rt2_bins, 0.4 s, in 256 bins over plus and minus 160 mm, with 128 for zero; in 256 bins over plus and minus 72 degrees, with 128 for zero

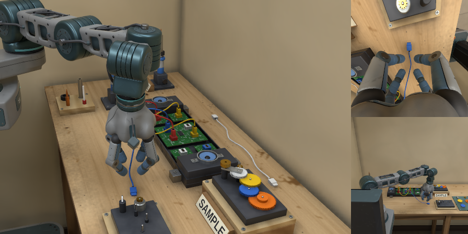R 412 -357 847, 3 15 -99, -56 82 11, 38, tips 0 -29 158, 29 0 158, 0 28 158, -29 0 158. Base. Camera 236 -1133 1359, 30 84 -45, 94 -33 3

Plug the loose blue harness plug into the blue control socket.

0 128 127 124 128 128 129 195 128 128 128 128 128 128 128 128 128 128 128 128 128 128 128
